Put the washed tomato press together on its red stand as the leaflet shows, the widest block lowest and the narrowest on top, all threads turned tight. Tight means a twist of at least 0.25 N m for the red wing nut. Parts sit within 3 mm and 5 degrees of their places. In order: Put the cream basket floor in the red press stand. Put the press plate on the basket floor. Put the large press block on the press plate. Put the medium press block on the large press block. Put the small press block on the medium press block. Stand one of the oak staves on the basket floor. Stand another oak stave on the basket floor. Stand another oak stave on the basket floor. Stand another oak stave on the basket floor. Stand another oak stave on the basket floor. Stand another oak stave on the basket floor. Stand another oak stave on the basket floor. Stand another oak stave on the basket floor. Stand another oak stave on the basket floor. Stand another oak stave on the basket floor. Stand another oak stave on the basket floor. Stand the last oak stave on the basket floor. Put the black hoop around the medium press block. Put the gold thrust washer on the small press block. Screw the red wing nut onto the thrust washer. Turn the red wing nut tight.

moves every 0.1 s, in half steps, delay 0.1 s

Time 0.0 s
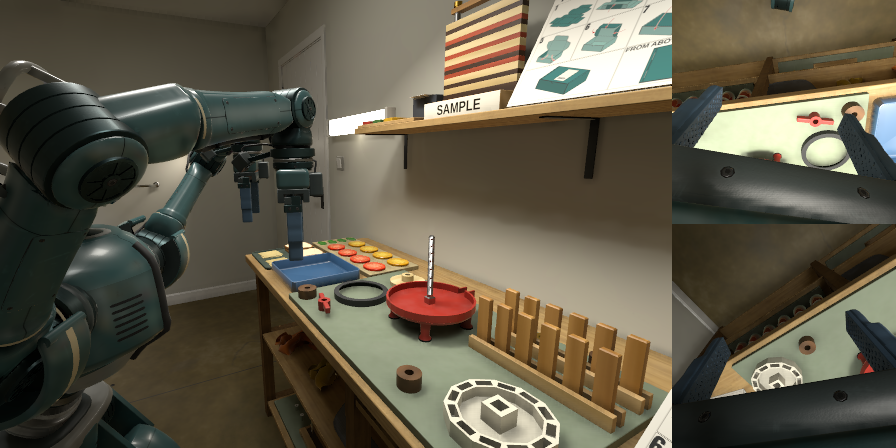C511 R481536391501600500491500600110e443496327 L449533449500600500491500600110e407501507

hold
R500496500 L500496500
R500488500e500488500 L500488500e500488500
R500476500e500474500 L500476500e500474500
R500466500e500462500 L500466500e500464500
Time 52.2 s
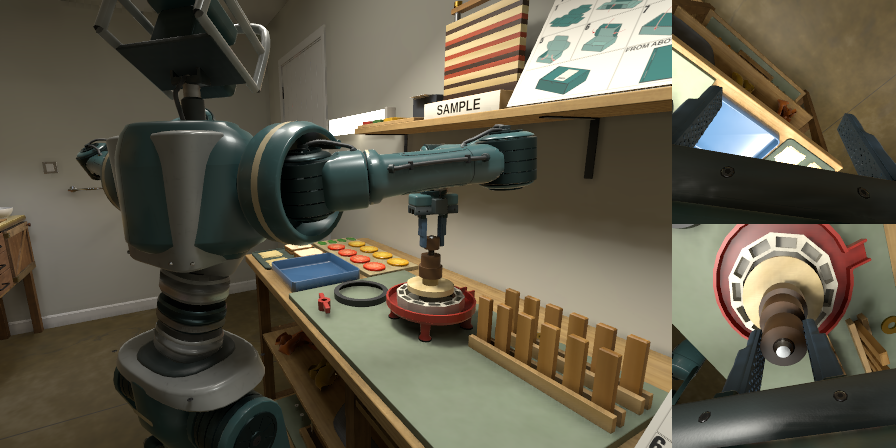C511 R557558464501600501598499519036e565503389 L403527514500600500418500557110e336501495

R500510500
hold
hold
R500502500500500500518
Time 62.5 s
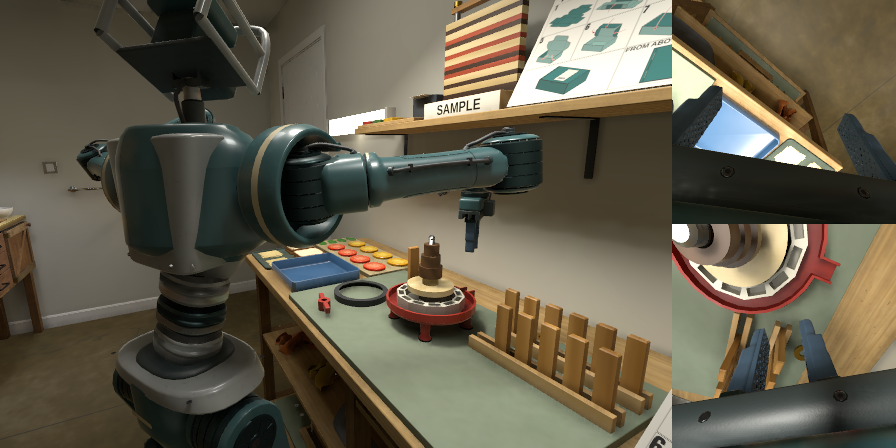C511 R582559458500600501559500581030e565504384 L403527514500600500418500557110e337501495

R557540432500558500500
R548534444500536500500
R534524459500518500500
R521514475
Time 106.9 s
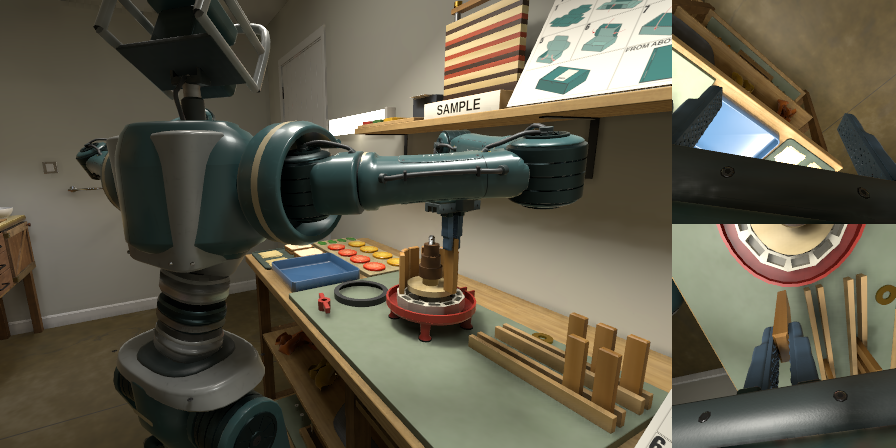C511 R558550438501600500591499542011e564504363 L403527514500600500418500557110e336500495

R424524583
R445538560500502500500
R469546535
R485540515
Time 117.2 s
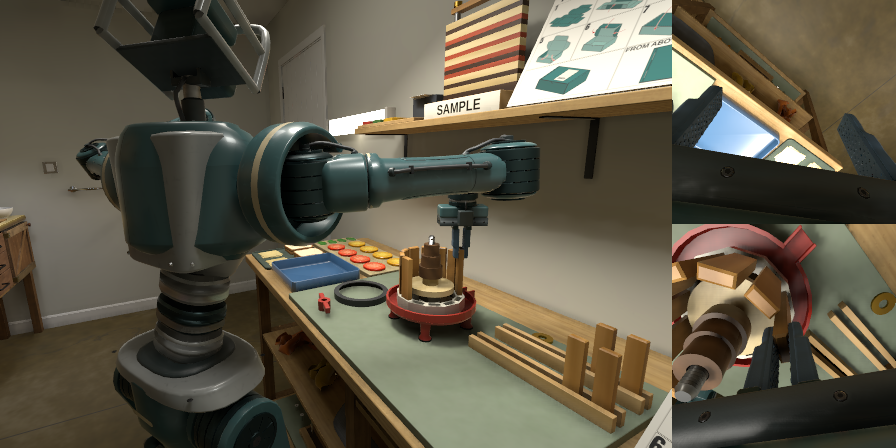C511 R574564463501600501599499489011e565507387 L403527514500600500418500557110e336501495

R500510500
R500510500
R500510500
R500510500
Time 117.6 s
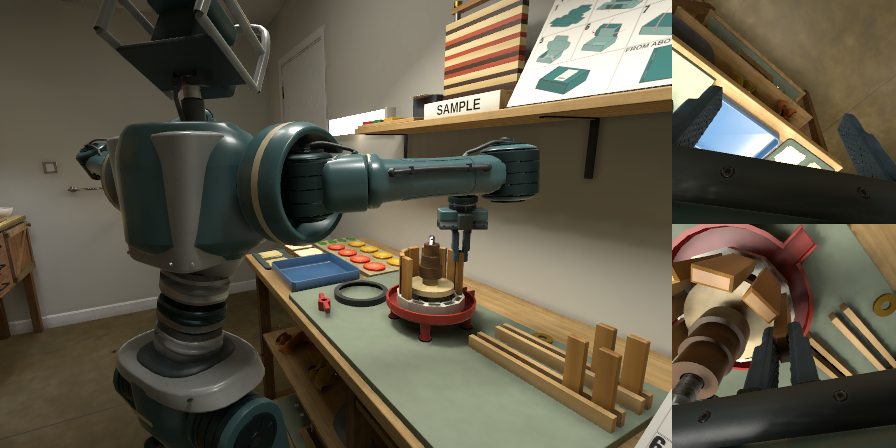C511 R574566463501600501599499489011e565507387 L403527514500600500418500557110e336501495

R500508500
hold
hold
hold
R500502500498500500513
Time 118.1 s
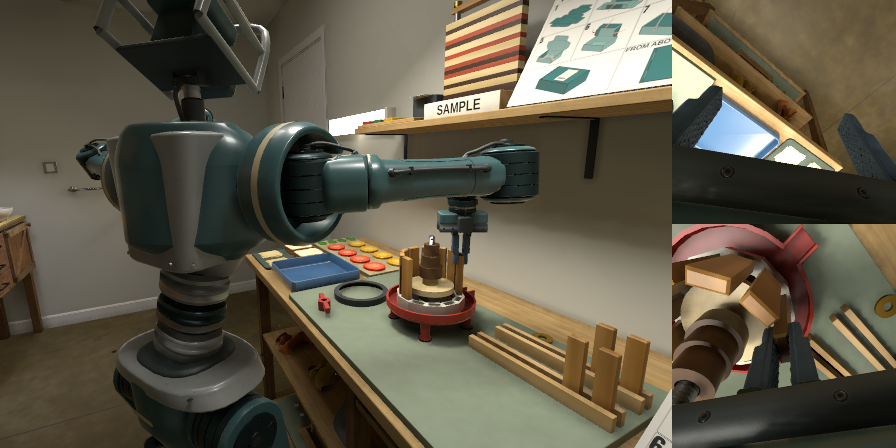C511 R574567463501600501599499489011e565508387 L403527514500600500418500557110e336501495

hold
hold
hold
hold
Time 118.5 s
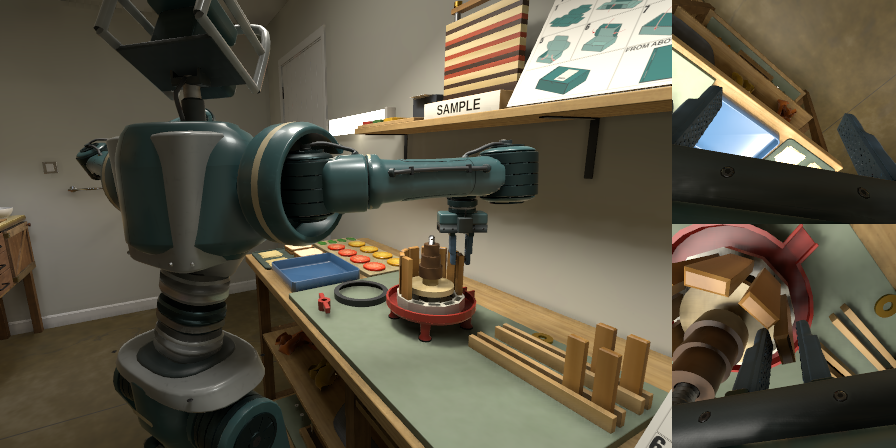C511 R574568463501600500599499489024e565508387 L403527514500600500418500557110e336501495

R500490500
R500478500502500500506
R500458496
R502442490500498500500
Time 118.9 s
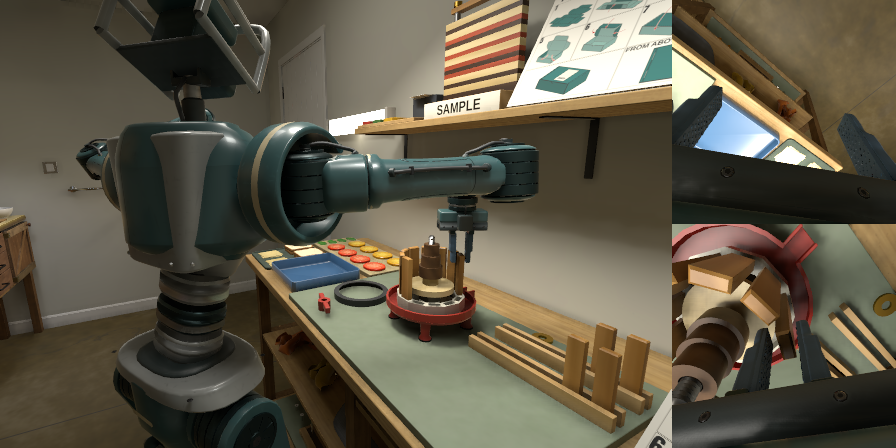C511 R574565463501600501599499489027e565507387 L403527514500600500418500557110e336501495

R511444468498496500500
R523458437500492500500
R532480405500482502500
R537500385500474502500
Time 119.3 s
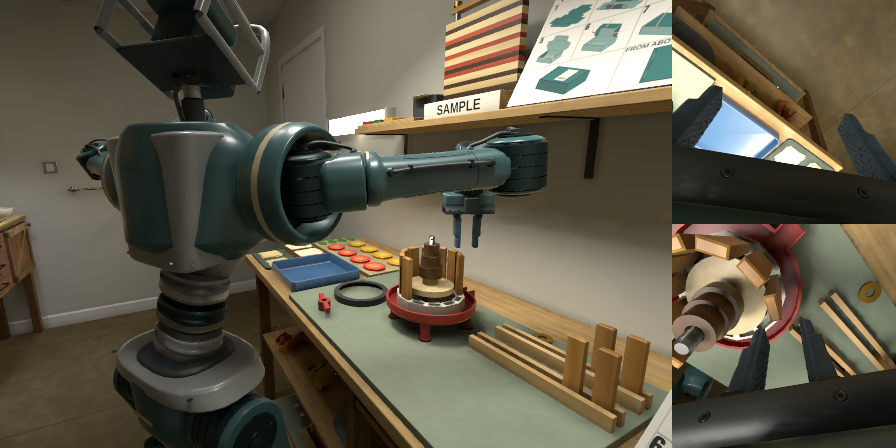C511 R577554455501600501600499492030e565504380 L403527514500600500418500557110e336501495

R539518380500470500500
R539528380498468500500
R539532382498468500500
R541532384500468500500
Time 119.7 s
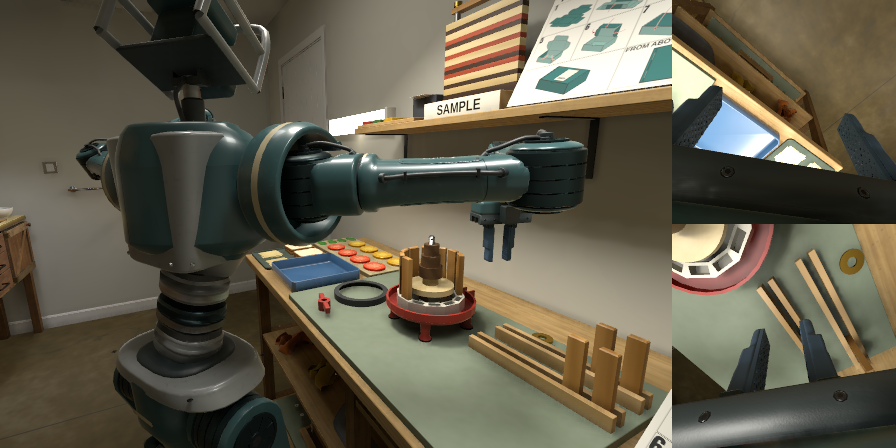C511 R585557430501600501599499514030e563507357 L403527514500600500418500557110e336501495

R541534384500468500500
R539534382498470500500
R537532389498474500500
R532528403500482500500
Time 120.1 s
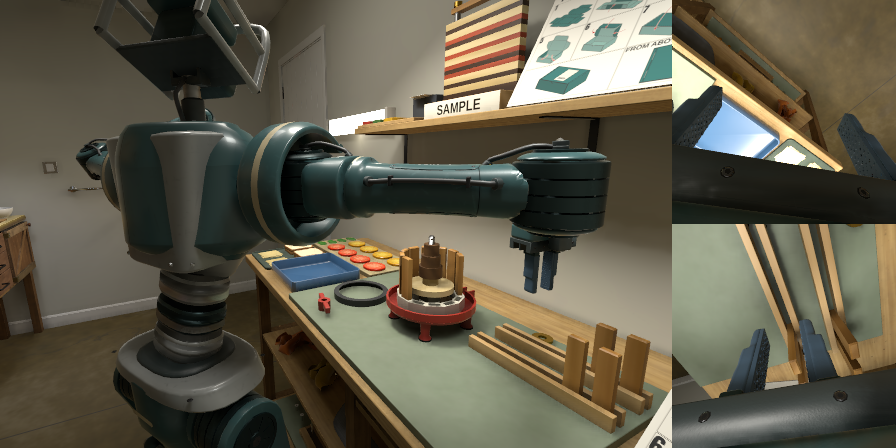C511 R594565405501600501593499536030e555510339 L403527514500600500418500557110e336501495

R525522427500490500500
R516514451
R507508474
hold
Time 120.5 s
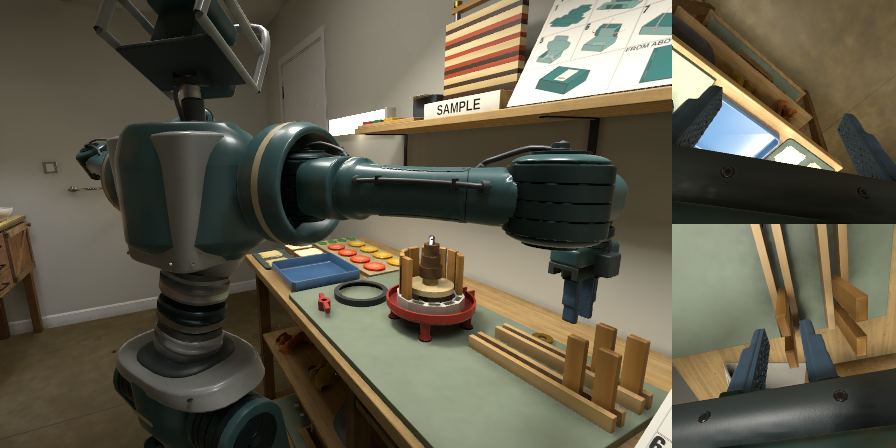C511 R600569388501600501590499544030e550510331 L403527514500600500418500557110e336501495

hold
R500502500
R500514502
R500530502
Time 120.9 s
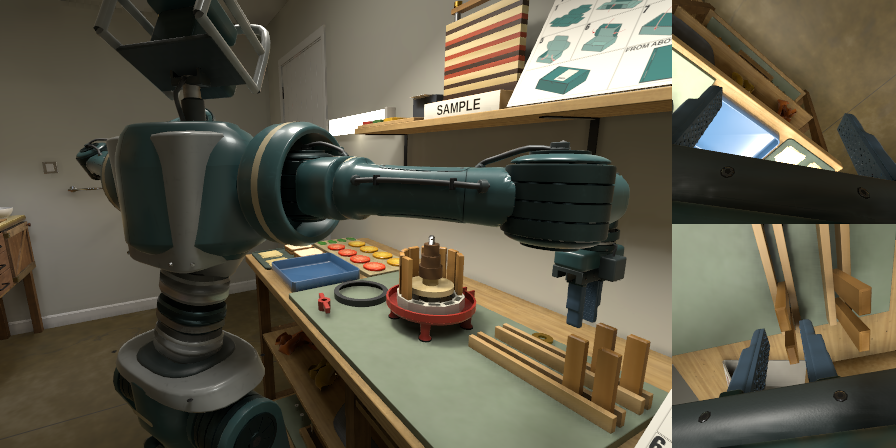C511 R600570387501600501590499544030e549510331 L403527514500600500418500557110e336501495

R500546502
R500554500
R500544500
R500528500500498500470
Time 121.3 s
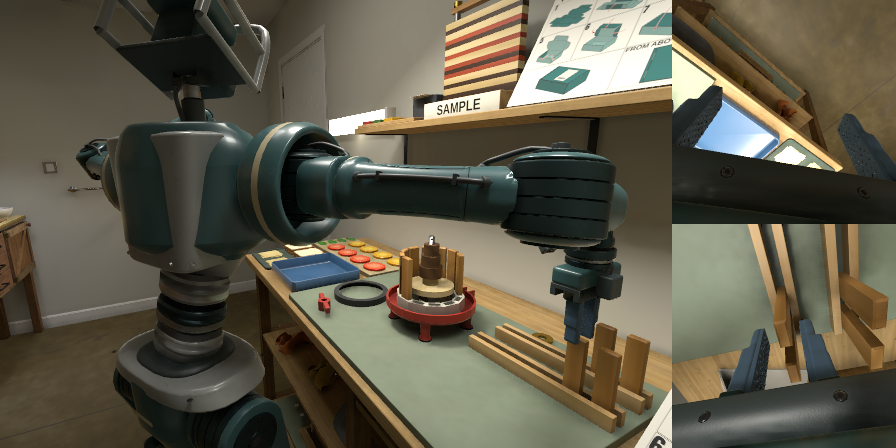C511 R600579387501600500590499544030e550510332 L403527514500600500418500557110e336501495

R498514500
hold
R500500500
hold
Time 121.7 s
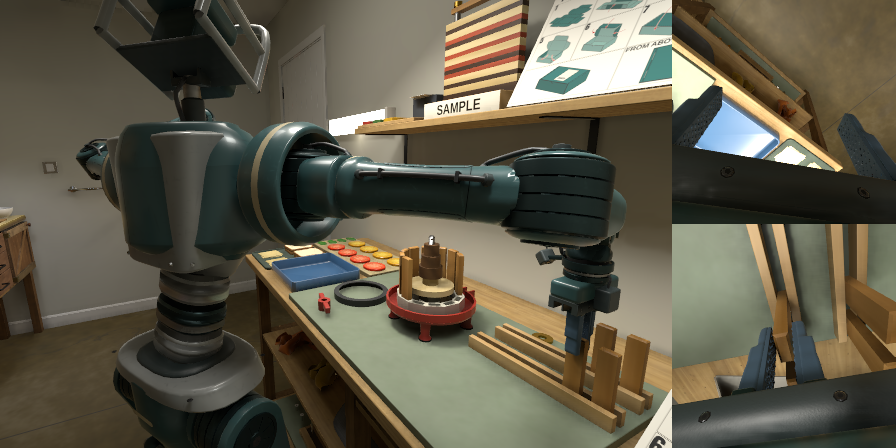C511 R600583387501600500589499545012e550510332 L403527514500600500418500557110e336501495

hold
R500496502
R500486502
R500472500
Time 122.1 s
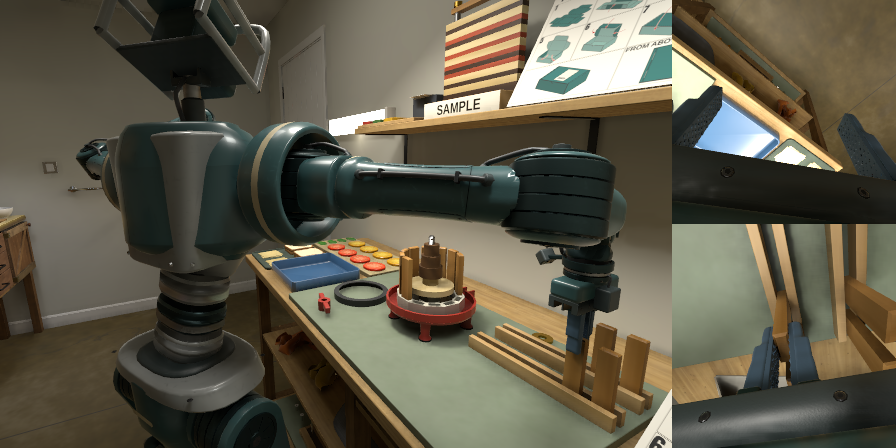C511 R600582388501600500589499545011e550510332 L403527514500600500418500557110e336501495

R498452502
R494436510
R473434531500496500500
R452442556500492502500
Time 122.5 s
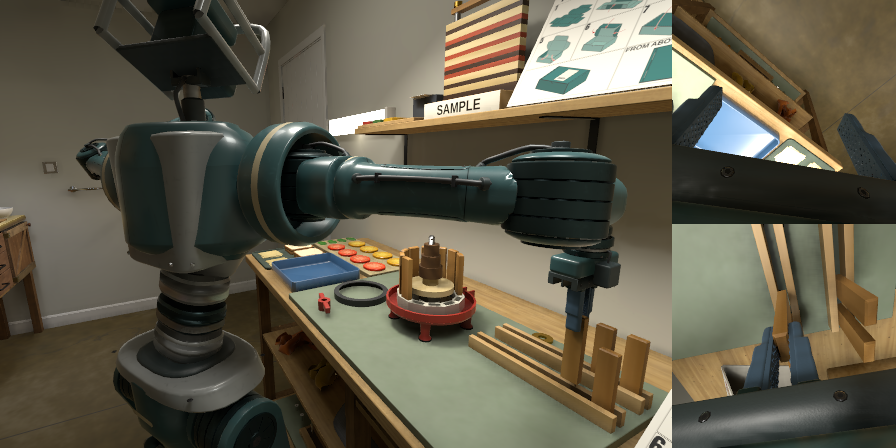C511 R599571389501600501589499545011e550510331 L403527514500600500418500557110e336501495

R435452577500486502500
R424462591500480500500
R418466595500476500500
R418466597500474502500
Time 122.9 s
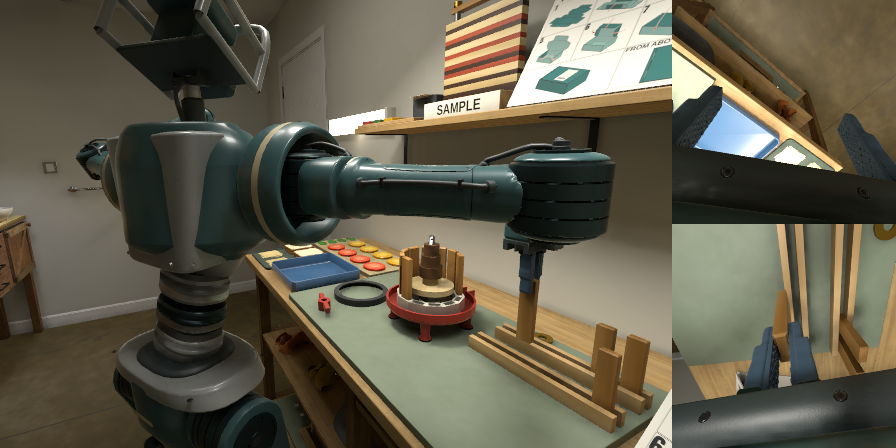C511 R584561406501600501583499556011e552509335 L403527514500600500418500557110e336501495

R420468595500474502500e533486563 Le500500498
R420470595500476500500e533480573
R420472597502476500500e533480583
R418480597500476502500e528480589
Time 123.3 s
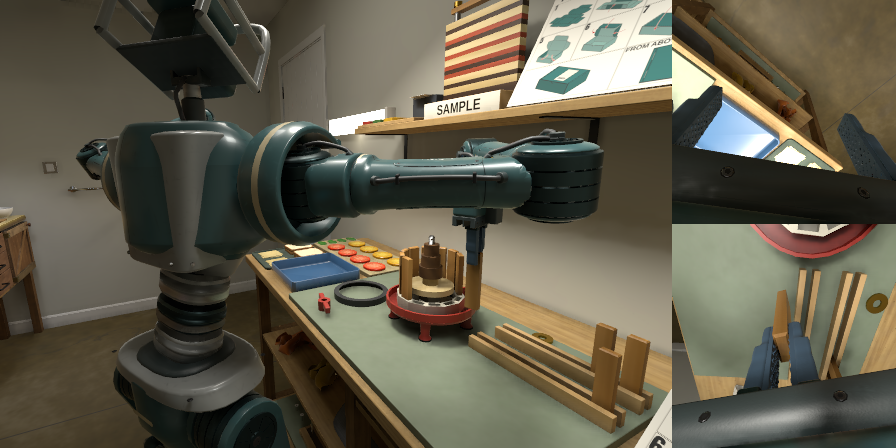C511 R566554426501600500571499570011e560507349 L403527514500600500418500557110e336501495

R420490595500478502500e524484597
R426502587500482500500e516486597
R443522566502490500500e509496570
R464534541502496500500
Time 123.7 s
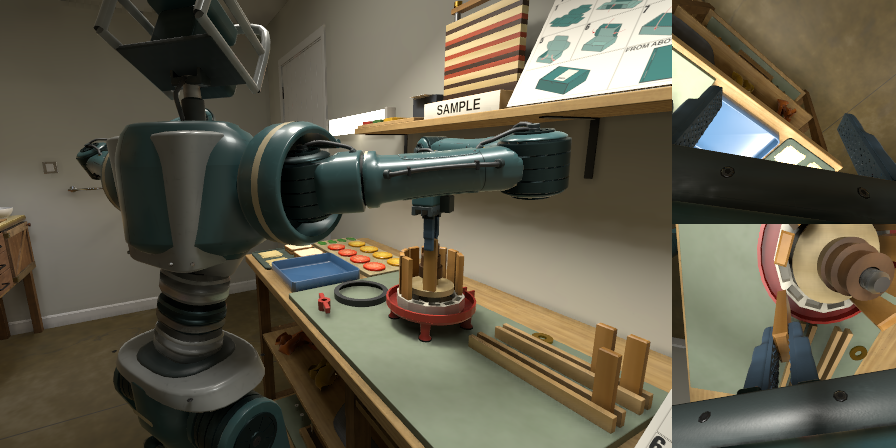C511 R551553444501600500561500580011e565503370 L403527514500600500418500557110e336500495

R483536517
R496528506
R500516500
hold
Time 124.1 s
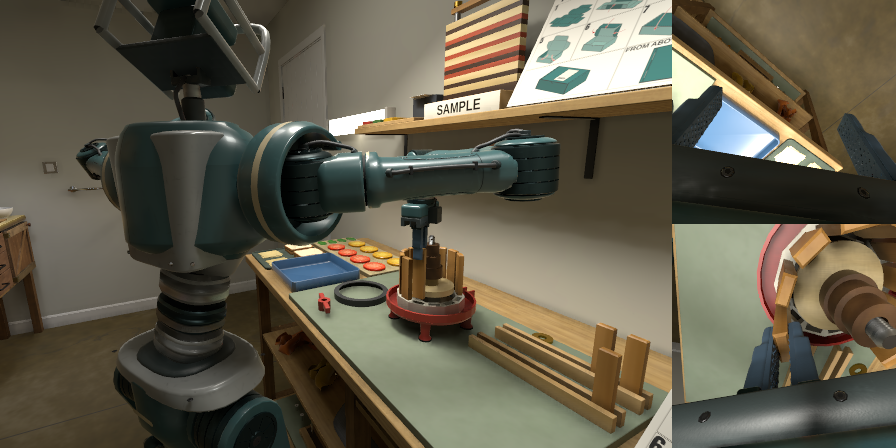C511 R546560449500600500559499581011e565505376 L403527514500600500418500557110e336501495

hold
hold
R502502500500498500500
R502506500
R502510502
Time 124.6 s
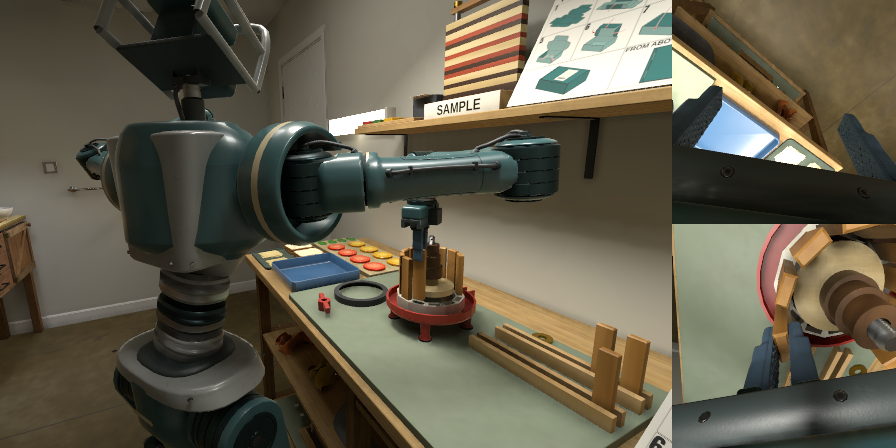C511 R546560449501600501559499581011e565505376 L403527514500600500418500557110e336501495

R500512502
R500512500
R500510500
R500510500
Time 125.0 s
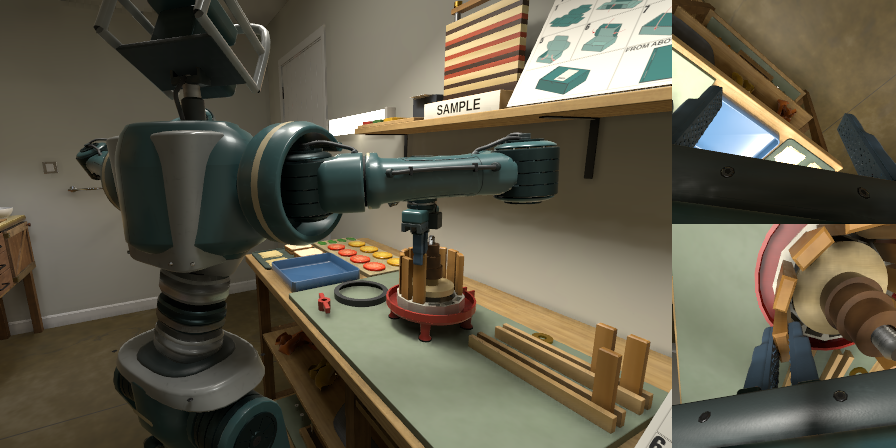C511 R546563450501600501558499581011e565506376 L403527514500600500418500557110e336501495

R500510500
R500510500
R500510500
R500510500
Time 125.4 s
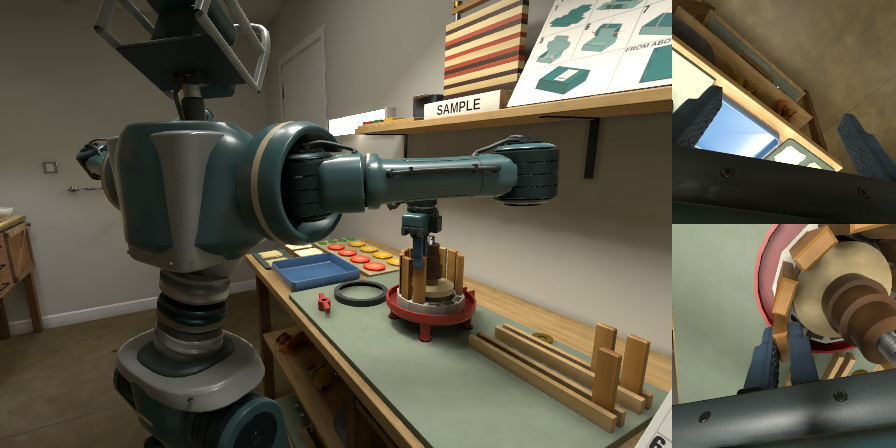C511 R546565450500600501558499581011e565507376 L403527514500600500418500557110e336501495

R500510500
R500510500
R500508500
R500504500
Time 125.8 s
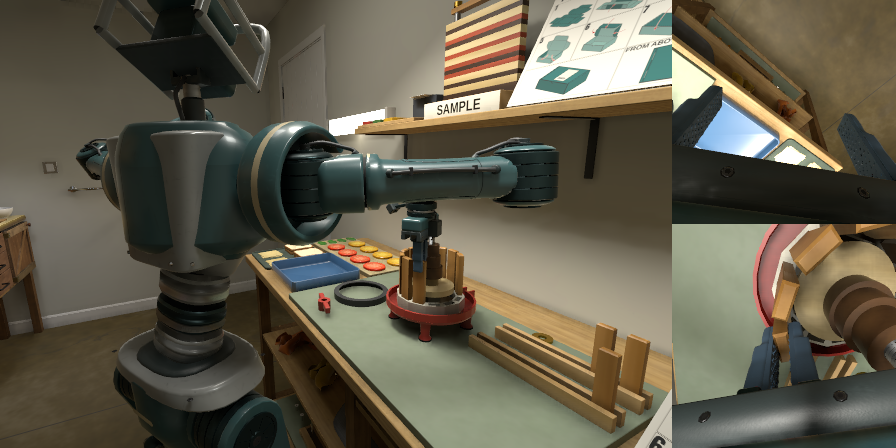C511 R546567450500600501558499581011e565508376 L403527514500600500418500557110e336501495

hold
hold
R500502500500500500513
hold
hold
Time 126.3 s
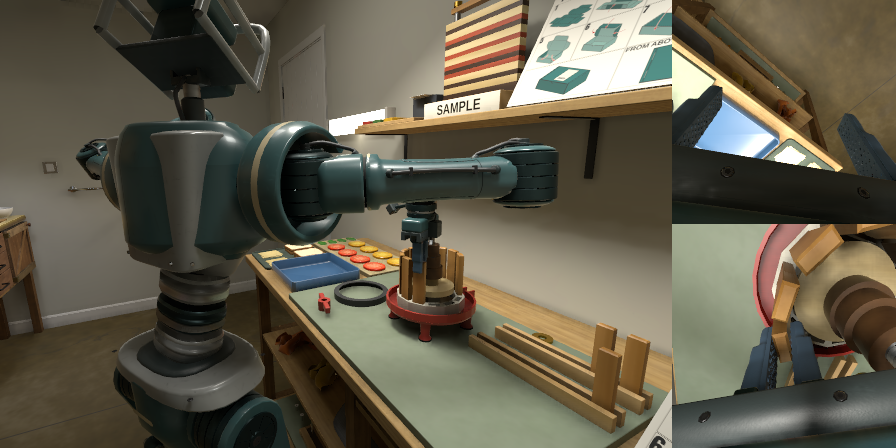C511 R546568450501600501559499581019e565508376 L403527514500600500418500557110e336501495

hold
R500494500
R500482500
R502464498500500500506
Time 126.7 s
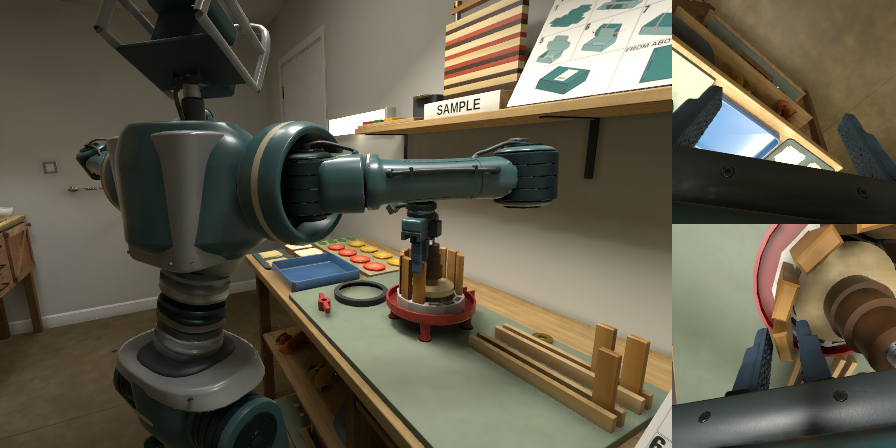C511 R546567450501600501559499581024e565508376 L403527514500600500418500557110e336501495

R504446496
R521444485500502500500
R545454468500506500500
R570472449500510500500
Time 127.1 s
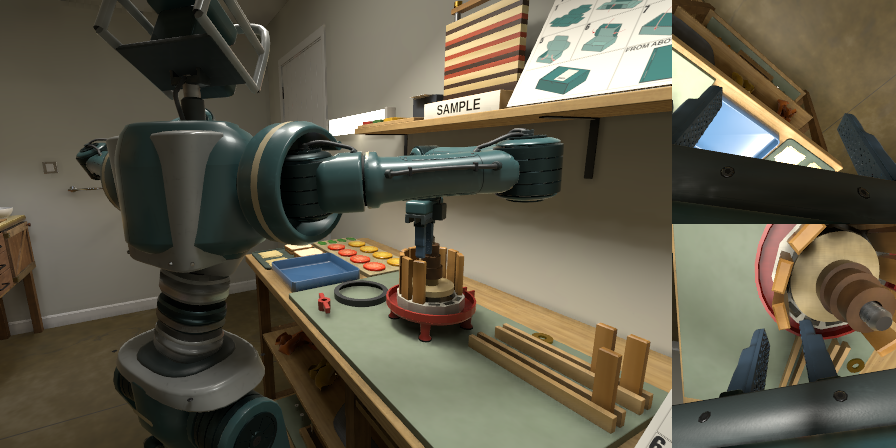C511 R548557448501600501559499581030e565505374 L403527514500600500418500557110e336501495

R589490436500516500500
R599506426500520500500
R599518426500522500500
R599524426500524500500
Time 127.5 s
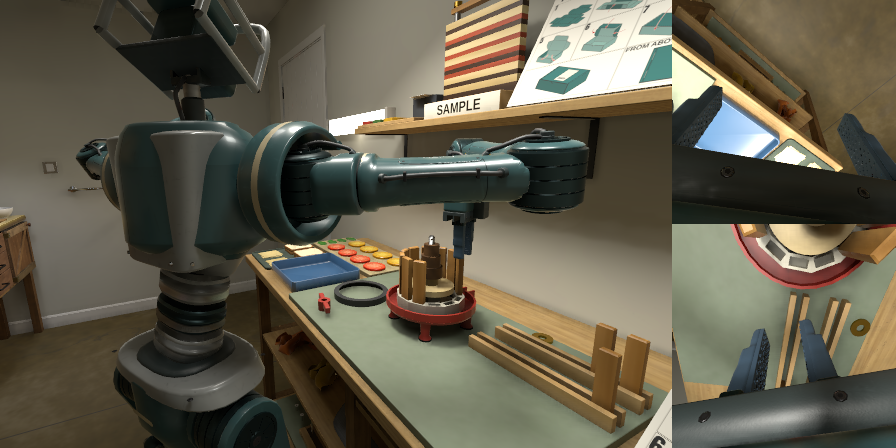C511 R569555433500600501569499572030e563506359 L403527514500600500418500557110e336501495

R599528428498524500500
R599530428498524498500
R597530428500522498500
R597530428500522498500
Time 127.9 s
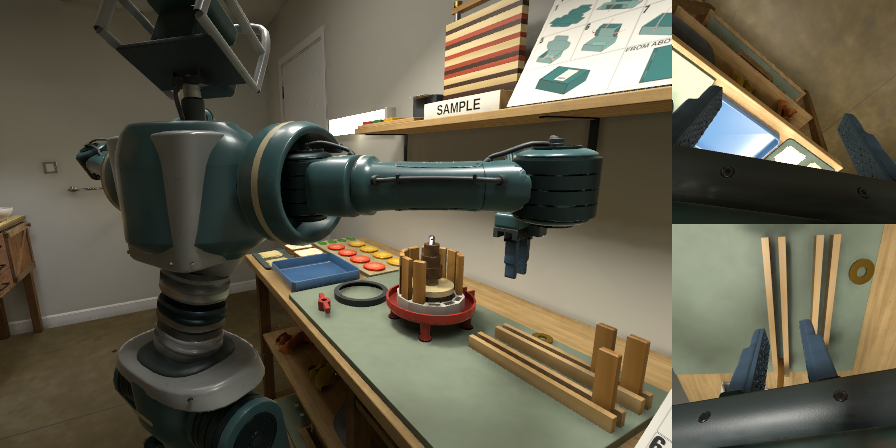C511 R591561418500600501581499559030e560509349 L403527514500600500418500557110e336501495

R597530428500522500500
R593528432500520500500
R583524439500512498500
R564520455500506498500e505496514 Le502500500
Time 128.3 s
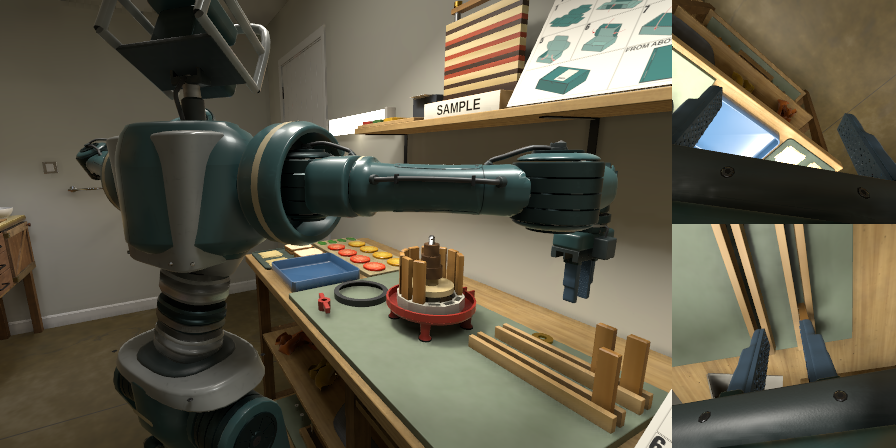C511 R609567404500600501588500547030e559510347 L403527514500600500418500557110e336501495

R543514470
R525504485
R508502494
hold
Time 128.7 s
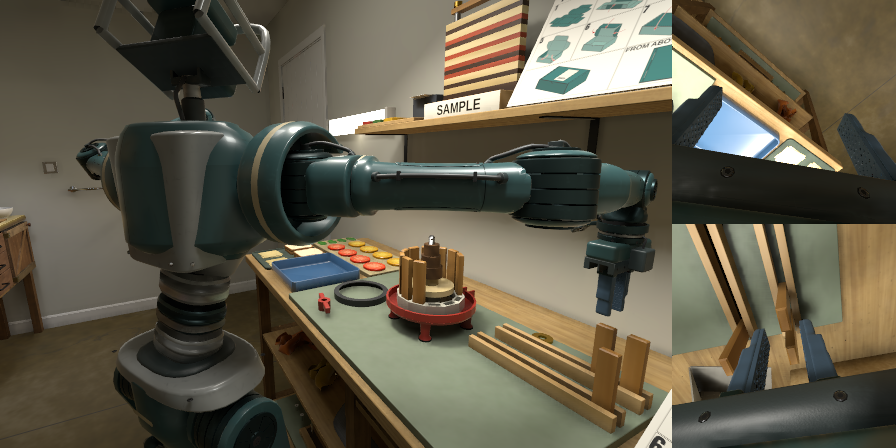C511 R619570397500600501589499545030e560509349 L403527514500600500418500557110e336501495

hold
hold
R500516502
R498532502500502500500
R498548502
